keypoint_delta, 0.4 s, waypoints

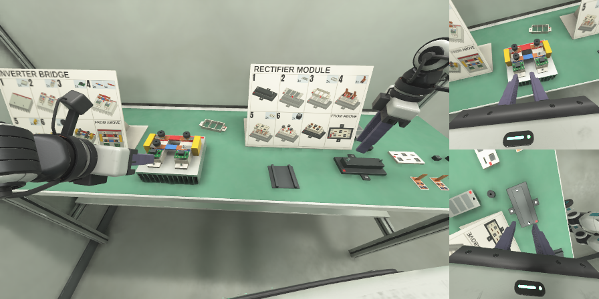R 446 367 368, -1 100 -1, -52 -1 -86, 45. L -217 325 270, 9 77 64, 99 0 -14, 32. Base. Camera 473, 0 73 68, 100 0 0

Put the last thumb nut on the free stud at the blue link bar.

R617542563513500493489501511 L500500500 B500500500
